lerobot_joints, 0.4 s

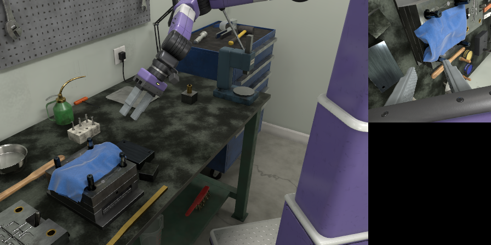R joints -56 79 -105 102 -143 56 -41, 137 636 220, -21 63 -75, -53 57 63, 50. Torso joints 608. Camera -808 672 734, 84 -19 -51, -22 -98 1
{"j1.pos": -55.7, "j2.pos": 79.3, "j3.pos": -105.3, "j4.pos": 102.5, "j5.pos": -143.1, "j6.pos": 56.4, "j7.pos": -40.5, "grip.pos": 45, "t1.pos": 608.2}

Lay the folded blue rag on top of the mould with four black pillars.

{"j1.pos": -48.1, "j2.pos": 77.2, "j3.pos": -106.5, "j4.pos": 112.3, "j5.pos": -150.9, "j6.pos": 57.5, "j7.pos": -36.8, "grip.pos": 45, "t1.pos": 608.3}
